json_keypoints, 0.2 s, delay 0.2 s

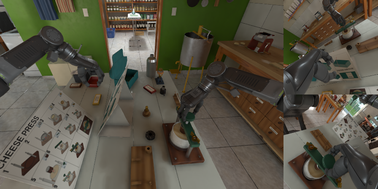R 471 -267 217, 0 0 -100, -29 96 0, 47, tips 13 17 124, 24 79 125, 6 78 125, -10 40 63, -21 39 57. L 601 161 338, 0 0 -100, -20 98 0, 31, tips 15 -24 124, 23 -70 125, 6 -70 125, -10 -40 66, -22 -40 59. Base. Camera 83 -10 667, 78 -8 -62, -10 -99 0
{"right": {"points": [471.7, -267.2, 337.4, 481.1, -299.4, 217.4, 461.8, -235.5, 217.3], "thumb": [13.1, 17.0, 124.1], "index": [24.2, 79.2, 125.3], "middle": [6.0, 78.4, 125.0], "ring": [-10.0, 40.1, 62.9], "little": [-20.9, 39.4, 57.1]}, "left": {"points": [601.4, 160.6, 457.7, 596.4, 185.7, 337.8, 606.6, 135.7, 337.7], "thumb": [15.1, -23.8, 124.1], "index": [23.5, -69.6, 125.4], "middle": [5.8, -70.0, 124.7], "ring": [-9.8, -40.3, 66.0], "little": [-21.5, -39.6, 59.1]}, "base": [0.0, 0.0, 0.000]}

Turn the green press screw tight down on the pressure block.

{"right": {"points": [470.9, -267.8, 336.8, 457.3, -290.0, 216.9, 484.8, -246.5, 216.8], "thumb": [18.2, 37.1, 121.1], "index": [22.9, 67.1, 123.3], "middle": [6.0, 68.4, 122.9], "ring": [-10.0, 40.2, 59.4], "little": [-20.7, 39.6, 54.2]}, "left": {"points": [601.4, 160.7, 457.5, 596.4, 185.7, 337.6, 606.5, 136.0, 337.5], "thumb": [15.0, -24.0, 124.0], "index": [23.5, -69.5, 125.2], "middle": [5.8, -70.4, 124.7], "ring": [-9.8, -40.2, 65.3], "little": [-21.5, -39.6, 58.9]}, "base": [-0.1, 0.0, 0.000]}
